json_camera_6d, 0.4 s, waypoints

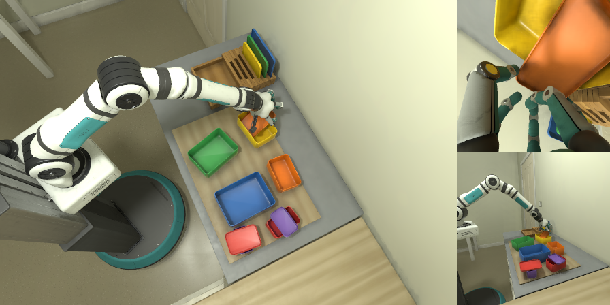R 172 -185 1139, 49 -3 87, -31 -94 14, 80, tips 0 -51 147, -10 4 128, 36 51 147, -18 25 146, -29 -10 147. Base. Camera 1104, 2 -35 -94
{"arm": {"position": [0.172, -0.185, 1.139], "rotation": [-0.816, 0.342, 0.467, -0.314, -0.939, 0.140], "gripper": 0.080, "thumb": [0.000, -0.051, 0.147], "index": [-0.010, 0.004, 0.128], "middle": [0.036, 0.051, 0.147], "ring": [-0.018, 0.025, 0.146], "little": [-0.029, -0.010, 0.147]}, "base": [0.000, 0.000, 0.000]}

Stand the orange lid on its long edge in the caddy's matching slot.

{"arm": {"position": [0.186, -0.189, 1.135], "rotation": [-0.880, 0.340, 0.331, -0.291, -0.938, 0.189], "gripper": 0.065, "thumb": [0.000, -0.035, 0.143], "index": [-0.010, 0.003, 0.128], "middle": [0.028, 0.031, 0.145], "ring": [-0.018, 0.025, 0.145], "little": [-0.029, -0.010, 0.147]}, "base": [0.000, 0.001, 0.000]}
